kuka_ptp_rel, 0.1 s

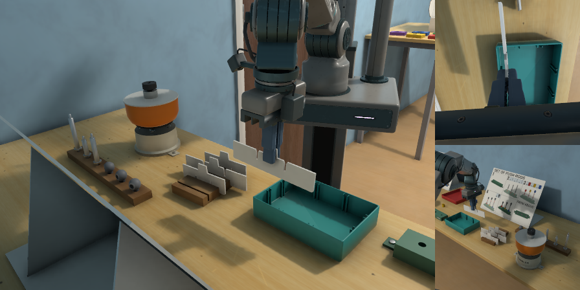R joints 13 47 22 69 -20 68 -57, 687 -15 130, -2 -4 -100, -92 39 0, 2. Torso joints 473. Camera 1222 116 410, -83 -36 -43, -37 93 -5

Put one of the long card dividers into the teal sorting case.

PTP_REL {A1 -2.49, A2 0.74, A3 -0.50, A4 -1.38, A5 -0.25, A6 0.87, A7 2.63}
GRIP(0.0)
